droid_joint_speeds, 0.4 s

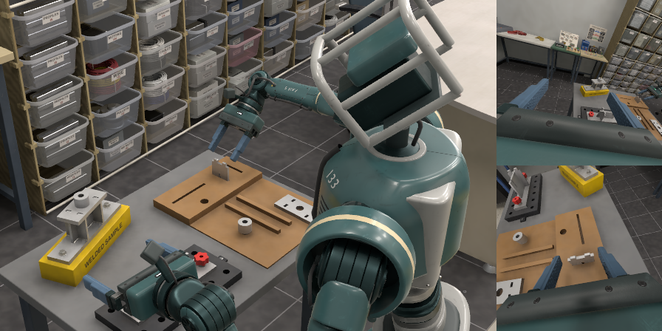R joints 46 58 -36 46 -67 86 -93, 517 -470 91, 29 70 -66, 92 -39 0, 68. L joints 7 34 43 139 -100 81 -5, 395 318 363, 87 -46 -18, -46 -89 3, 110. Torso joints 419. Base. Camera -78 1122 1124, 27 -80 -54, -95 -31 0

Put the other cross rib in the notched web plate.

[-0.03, -0.10, -0.03, -0.10, -0.02, -0.05, -0.10, 0.38, 0.00, 0.00, 0.00, 0.00, 0.00, 0.00, 0.00, 0.00, 0.000, 0.000, 0.000, 0.000]
